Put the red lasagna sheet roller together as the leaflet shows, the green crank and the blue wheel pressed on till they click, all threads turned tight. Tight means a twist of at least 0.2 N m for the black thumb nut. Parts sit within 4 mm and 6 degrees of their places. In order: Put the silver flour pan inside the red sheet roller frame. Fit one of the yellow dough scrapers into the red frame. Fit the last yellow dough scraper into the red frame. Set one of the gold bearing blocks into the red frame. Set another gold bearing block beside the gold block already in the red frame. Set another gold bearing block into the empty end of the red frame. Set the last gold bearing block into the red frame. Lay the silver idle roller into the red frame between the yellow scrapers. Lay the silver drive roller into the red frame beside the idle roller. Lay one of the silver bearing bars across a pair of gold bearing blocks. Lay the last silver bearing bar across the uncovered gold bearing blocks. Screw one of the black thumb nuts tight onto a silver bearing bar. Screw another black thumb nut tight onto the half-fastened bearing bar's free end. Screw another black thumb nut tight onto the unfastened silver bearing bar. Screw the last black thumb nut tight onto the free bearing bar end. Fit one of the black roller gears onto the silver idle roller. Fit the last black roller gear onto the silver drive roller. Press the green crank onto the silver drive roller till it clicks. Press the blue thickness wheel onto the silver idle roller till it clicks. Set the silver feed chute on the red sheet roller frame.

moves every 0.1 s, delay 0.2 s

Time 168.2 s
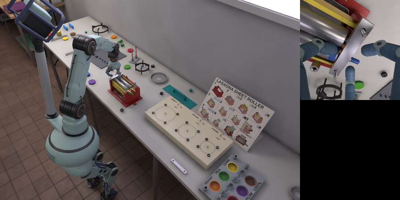C544 R431778612498600502439498579045t500468634i526515633m475515633e405672542

R526488458500510500500
R528494454499511500500
R528498455499511500500
R528500455499511500500
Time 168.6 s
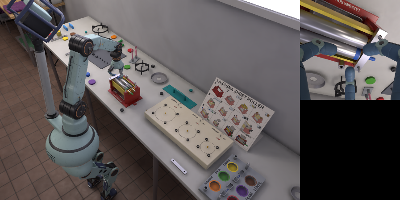C544 R440770598498600502449497586047t500469633i527516633m473515633e404666531

R528500454499511500500
R528500455499510500500
R528500455499510499500
R528500455499510499500
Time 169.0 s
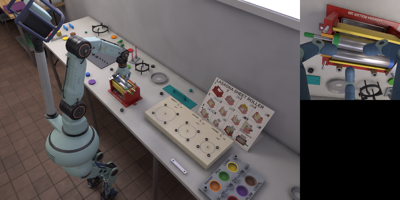C544 R452770578498600502464497593047t500469633i527516633m473515633e403663522

R528500454498511500500
R529500454498511500500
R528501455499510499500
R528501455499510499500
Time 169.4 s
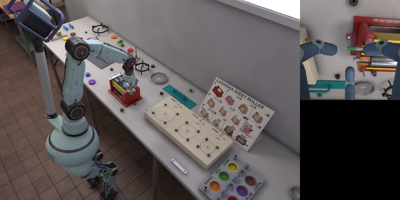C544 R464770557498600502479498598047t500469633i527516633m473515633e403662516

R528501455499511500500
R529501455499511500500
R529500455499510500500
R528500455498510500500
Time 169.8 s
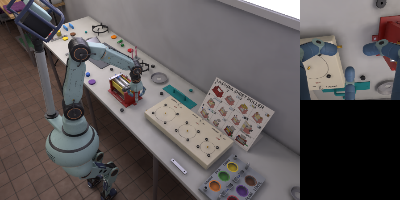C544 R476770537498600502495498600047t500469633i527516633m473515633e406662514

R528501455498511499500
R529501455499511499500
R529501455499510500500
R529501455499510500500
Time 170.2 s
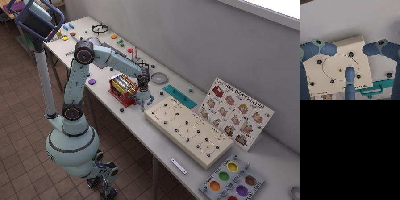C544 R488770517499600501512499599047t500469633i527516633m473515633e413664511

R529501455499511499500
R528500455499511499500
R528500456499510499500
R528501455499510500500
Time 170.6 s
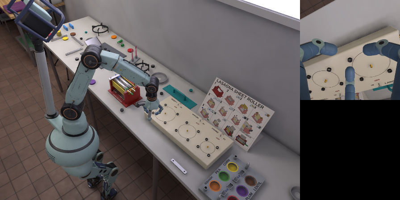C544 R500770496499600501527499596047t500469633i527516633m473515633e423667506

R528501455499511500500
R528501455499511499500
R528501455499510499500
R529501454499510499500
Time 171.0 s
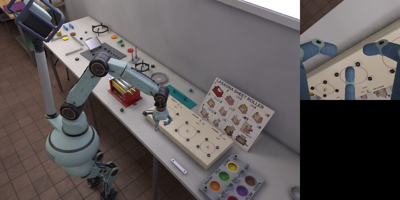C544 R512770476499600501542500591047t500469633i527516633m473515633e435674498

R529502455499511499500
R528505455499511500500
R528510455499511500500
R527516457500511499500
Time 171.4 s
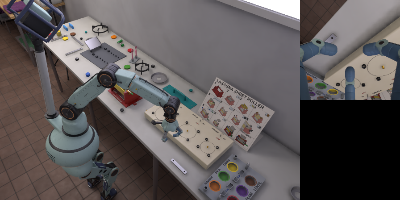C544 R525771456499600500556500583047t500469633i527516633m473515633e446683487

R524525462500510499500
R520535468499510499500
R514542478499510499500
R508545489499510499500
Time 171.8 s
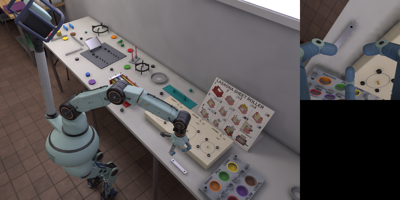C544 R535780438499600501569500573047t500469633i527516633m473515633e457700474

R503543496499508499500
R500535499
R499522500500501499500
R500509500
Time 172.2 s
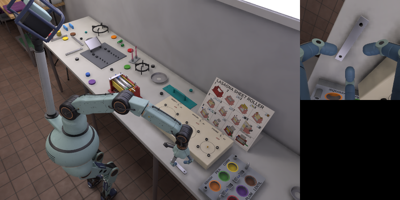C544 R538798433499600500578501563047t500469633i527516633m473515633e462713469

hold
hold
R503505502
R506512503
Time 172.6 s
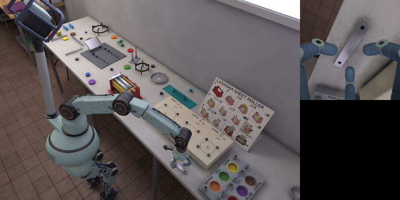C544 R538802433500600500578500563047t500469633i527516633m473515633e463715469

R504516502
R501516500500499500500
R500515500
R500512500500500500500
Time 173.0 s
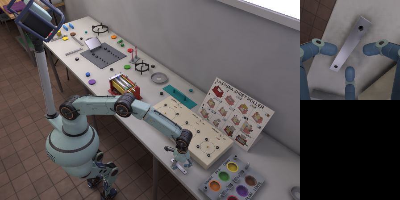C544 R540808434500600500578500563047t500469633i527516633m473515633e465719469

hold
R500502500
hold
hold
Rt500504500i496498500m504498500
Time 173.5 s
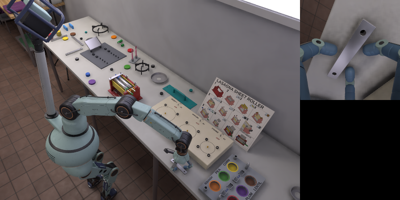C544 R540811434500600500578500563046t500469633i527516632m473515633e465721469

hold
Ri496498500m504498500
Rt500506500i496498500m504498500
Ri496498500m504498500
Ri496498500m504498500
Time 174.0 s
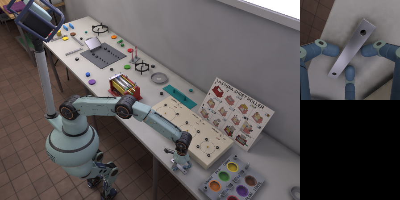C544 R540811434500600500578500563039t500472633i524514632m477514632e465721469

Rt500503500i496498500m504498500
Rt500498500i496498500m504497500
Ri496497500m499500500
Ri496497500
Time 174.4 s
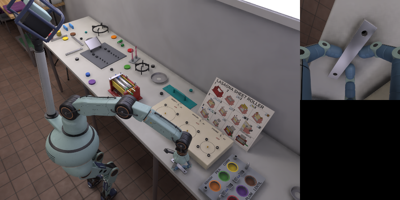C544 R540811434500600500578500563029t500477633i519512632m481512632e465721469

Ri496497500
hold
Rt500502499i500499499m502499499
Rt500505498i498498498m505497498
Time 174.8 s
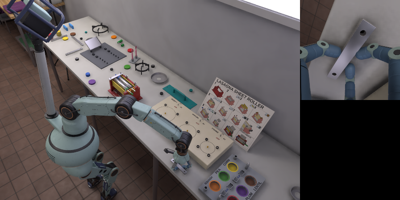C544 R540811434500600500578500563027t500475632i515509632m481511632e465721469

Rt500506498i497497497m506497497
Ri496497498
Ri496496498m503497499
Rm501497500
